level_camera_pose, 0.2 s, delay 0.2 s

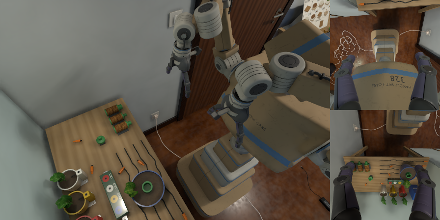R 72 547 518, 0 100 0, 49 0 -87, 126, tips 0 -74 146, 0 74 147. L 223 547 312, 0 100 0, -49 0 87, 126, tips 0 75 146, 0 -74 147. Base. Camera 1003, 3 82 57, 100 -4 0
R518637379500600500549500413126t500500500i500500500 L556637328500600500451500587126t500500500i500500500 B500500500

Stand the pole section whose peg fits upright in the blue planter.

B574494512
